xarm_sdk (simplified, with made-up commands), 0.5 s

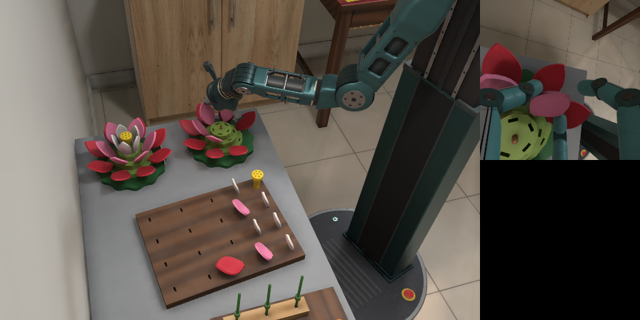R 290 -405 102, -43 -39 -82, -79 59 13, 50, tips 0 -33 153, 29 17 152, -29 17 153. Base. Camera 913 504 1057, -40 -55 -74, -83 56 3
arm.set_servo_cartesian([289.9, -405.2, 102.0, 170.7, -34.2, -121.4])
arm.set_gripper_position(287)
arm.move_thumb(0.0, -33.3, 152.8)
arm.move_index(28.7, 16.6, 151.8)
arm.move_middle(-28.9, 16.7, 152.8)
base.move(0.0, 0.0, 0.0)

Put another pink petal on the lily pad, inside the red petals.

arm.set_servo_cartesian([289.1, -405.6, 94.7, 170.2, -33.3, -121.9])
arm.set_gripper_position(268)
arm.move_thumb(0.0, -31.0, 152.1)
arm.move_index(28.7, 17.0, 151.8)
arm.move_middle(-26.5, 15.5, 152.3)
